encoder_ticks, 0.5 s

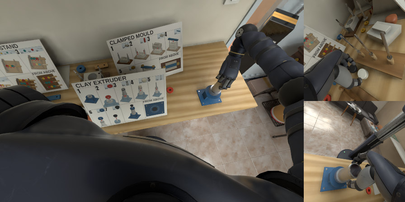R joints 66 19 -77 45 86 -112 -155, 539 -222 182, 0 0 -100, -100 -3 0, 50, tips 15 14 124, 24 79 125, 6 79 125, -10 40 66, -21 39 59. L joints -43 33 57 62 95 -69 -93, 91 657 65, 1 0 -100, -98 20 -1, 28, tips 15 -17 125, 15 -76 126, 6 -43 75, -10 -40 66, -21 -39 59. Torso joints 893. Base. Head 18 68. Camera 104 18 759, 36 12 -93, 31 -95 0
2801,2268,1175,2561,3022,776,281,50,15,14,124,24,79,125,6,79,125,-10,40,66,-21,39,59,1563,2419,2701,2757,3133,1262,986,28,15,-17,125,15,-76,126,6,-43,75,-10,-40,66,-21,-39,59,893,0,0,2048,2253,2822

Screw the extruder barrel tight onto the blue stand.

2801,2268,1176,2562,3022,776,283,26,16,28,123,23,70,125,6,70,124,-10,40,64,-21,40,58,1563,2419,2701,2757,3133,1262,986,29,15,-16,125,15,-77,126,6,-44,75,-10,-40,66,-22,-39,60,893,0,0,2048,2253,2822
